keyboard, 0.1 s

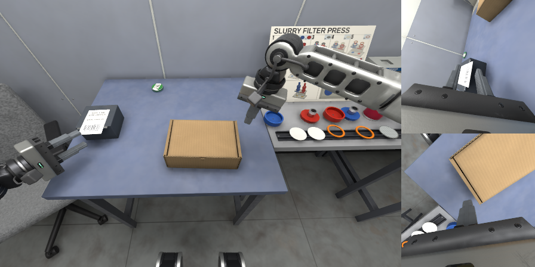R 147 382 355, -13 99 0, -92 -12 38, 0. L -369 417 302, 56 21 80, 1 97 -26, 35. Base. Head 0 52. Camera 517, 0 79 62, 100 0 0

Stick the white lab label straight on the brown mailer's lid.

L> a1 f8 w12
